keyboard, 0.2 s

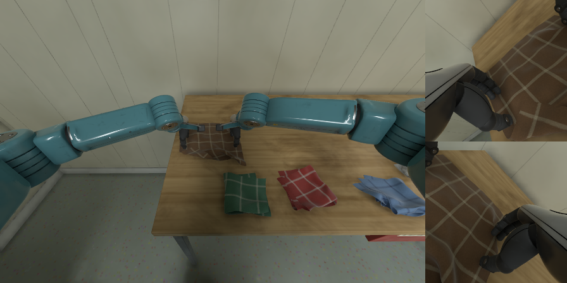R 85 407 424, 0 100 0, -3 0 100, 43, tips 15 18 124, 21 76 125, 4 76 125. L -105 408 417, 0 100 1, 5 1 -100, 43, tips 15 -18 124, 21 -76 126, 4 -76 126. Base. Head 0 45. Camera 1226, 0 71 71, 100 0 0

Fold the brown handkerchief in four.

R> f3 L> a1 f3 x1
